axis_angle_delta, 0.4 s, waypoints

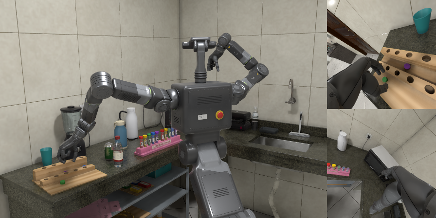R 390 -328 540, 0 0 -100, 100 0 0, 96, tips 15 -12 123, 21 106 124, 4 106 125, -13 107 122, -28 104 102. L 197 672 117, 0 0 -100, -21 -98 0, 34, tips 15 -23 124, 24 -71 125, 6 -71 125, -10 -41 65, -21 -39 60. Base. Camera -1383 804 681, 90 -39 -19, -40 -92 -1

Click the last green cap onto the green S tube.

right position: 0.0 0.1 0.0
left position: -3.6 4.2 -5.8; rotation: -0.01 0.00 1.00 3.3; gripper: 3.4; thumb: 0.0 -0.1 0.0; index: 0.0 0.0 0.0; middle: 0.0 0.0 0.0; ring: 0.0 0.0 0.0; little: 0.0 0.0 -0.1
base: 0.0 0.0 0.0
